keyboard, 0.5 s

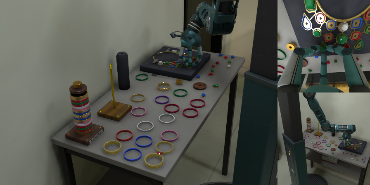R 208 685 1475, 0 100 0, 89 0 45, 22, tips 0 -20 152, 17 10 152, -16 9 152. Base. Camera 739, -2 49 87, 100 5 0

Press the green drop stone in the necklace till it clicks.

> a4 r10 w3 x9 thumb 0 5 0 index -4 -2 0 middle 4 -2 0
